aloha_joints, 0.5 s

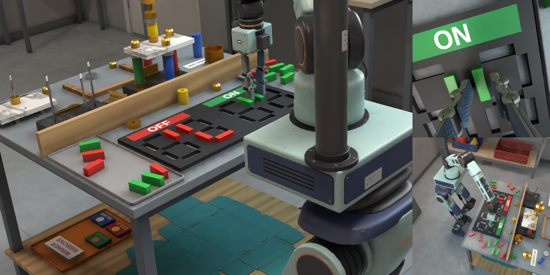R joints 36 50 7 87 -8 44 -25, 510 -294 43, 0 0 -100, -2 -100 0, 30. Torso joints 373. Base. Camera -713 952 750, 68 -59 -43, -68 -73 -8
[0.629, 0.876, 0.122, 1.511, -0.142, 0.766, -0.432, 0.22, 0.373, 0.000, 0.000, 0.000]

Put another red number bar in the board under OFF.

[0.652, 0.836, 0.136, 1.515, -0.147, 0.802, -0.481, 0.22, 0.373, 0.000, 0.000, 0.000]
